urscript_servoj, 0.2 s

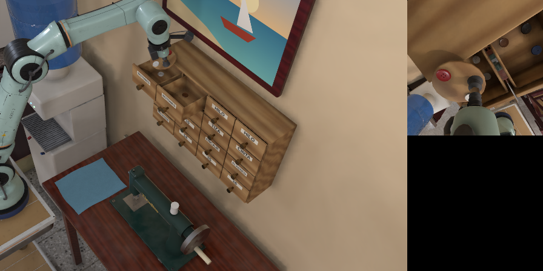R joints 7 20 -5 60 4 82 9, 833 -229 681, 30 -2 -95, -33 -94 -9, 0. Camera 100 -1039 1567, 52 42 -74, 73 -67 13
servoj([0.1299, 0.3534, -0.0875, 1.0517, 0.0764, 1.4345, 0.1495])
rq_move(255)

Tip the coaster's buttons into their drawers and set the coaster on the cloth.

servoj([0.1176, 0.2789, -0.0996, 1.1875, 0.0880, 1.2578, 0.1378])
